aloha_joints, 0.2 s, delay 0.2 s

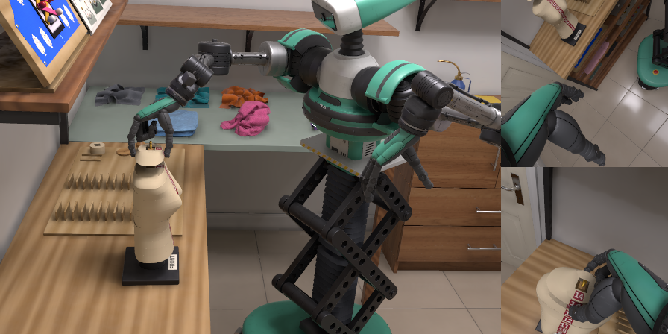R joints 99 13 -83 69 53 -78 94, 664 14 323, 19 30 -94, 87 -50 1, 42, tips 15 8 124, 15 85 125, 7 45 63, -11 43 56, -22 42 51. L joints 70 97 -41 97 108 -102 -43, 338 494 362, -23 27 -93, -60 72 36, 96, tips 15 12 123, 21 -106 124, 4 -106 125, -13 -107 122, -28 -104 102. Torso joints 284. Base. Camera 1272 1248 910, -54 -73 -41, -82 57 6
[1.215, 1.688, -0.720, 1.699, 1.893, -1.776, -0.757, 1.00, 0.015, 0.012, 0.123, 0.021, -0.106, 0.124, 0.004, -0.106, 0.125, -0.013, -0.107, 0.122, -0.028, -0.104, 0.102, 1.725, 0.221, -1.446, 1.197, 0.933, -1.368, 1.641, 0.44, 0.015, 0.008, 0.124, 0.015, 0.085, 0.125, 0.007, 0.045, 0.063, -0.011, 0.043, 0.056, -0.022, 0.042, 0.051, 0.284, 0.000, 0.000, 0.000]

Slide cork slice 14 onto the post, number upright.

[1.208, 1.695, -0.733, 1.705, 1.896, -1.759, -0.761, 1.00, 0.015, 0.012, 0.123, 0.021, -0.106, 0.124, 0.004, -0.106, 0.125, -0.013, -0.107, 0.122, -0.028, -0.104, 0.102, 1.686, 0.232, -1.473, 1.215, 0.908, -1.334, 1.670, 0.28, 0.016, 0.026, 0.123, 0.017, 0.068, 0.125, 0.007, 0.045, 0.063, -0.011, 0.043, 0.055, -0.022, 0.042, 0.051, 0.288, 0.000, 0.000, 0.000]
